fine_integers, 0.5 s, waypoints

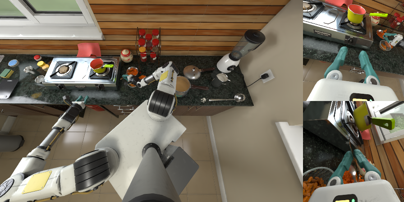R 549 -243 123, 94 28 -19, 23 -13 96, 2. L 533 111 234, 63 -63 -45, -70 -71 0, 29. Camera -17 -39 913, 26 -25 -93, -70 -71 0
54922,-24324,12253,13560,14880,14224,152,53304,11060,23441,22026,-9086,13537,2900

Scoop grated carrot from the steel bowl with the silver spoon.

55006,-24779,13634,16296,13162,16919,0,53310,11055,23432,22030,-9086,13537,2900
